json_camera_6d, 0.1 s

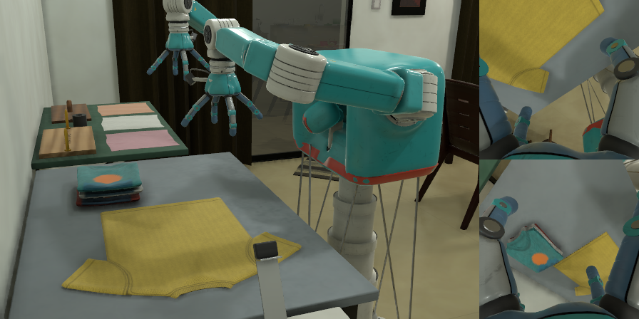R -183 -265 1527, 0 95 31, 36 29 -89, 115, tips 0 -64 124, 96 0 108, 0 64 124, -96 0 108. L -40 -85 1192, 0 95 31, -37 -28 88, 114, tips 0 64 124, 96 0 108, 0 -64 124, -96 0 108. Base. Camera 539, 0 -95 -31
{"right": {"position": [-0.183, -0.265, 1.527], "rotation": [0.932, -0.115, 0.344, 0.363, 0.287, -0.886], "gripper": 0.115, "thumb": [0.000, -0.064, 0.124], "index": [0.096, 0.000, 0.108], "middle": [0.000, 0.064, 0.124], "ring": [-0.096, 0.000, 0.108]}, "left": {"position": [-0.040, -0.085, 1.192], "rotation": [-0.929, 0.116, -0.352, -0.371, -0.284, 0.884], "gripper": 0.114, "thumb": [0.000, 0.064, 0.124], "index": [0.096, 0.000, 0.108], "middle": [0.000, -0.064, 0.124], "ring": [-0.096, 0.000, 0.108]}, "base": [0.000, 0.000, 0.000]}

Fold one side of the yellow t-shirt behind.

{"right": {"position": [-0.175, -0.248, 1.512], "rotation": [0.902, -0.136, 0.409, 0.432, 0.277, -0.859], "gripper": 0.099, "thumb": [0.000, -0.056, 0.123], "index": [0.096, 0.000, 0.109], "middle": [0.000, 0.054, 0.123], "ring": [-0.096, 0.000, 0.109]}, "left": {"position": [-0.031, -0.074, 1.185], "rotation": [-0.899, 0.138, -0.416, -0.438, -0.275, 0.856], "gripper": 0.099, "thumb": [0.000, 0.056, 0.123], "index": [0.095, 0.000, 0.109], "middle": [0.000, -0.053, 0.123], "ring": [-0.095, 0.000, 0.109]}, "base": [0.000, 0.000, 0.000]}
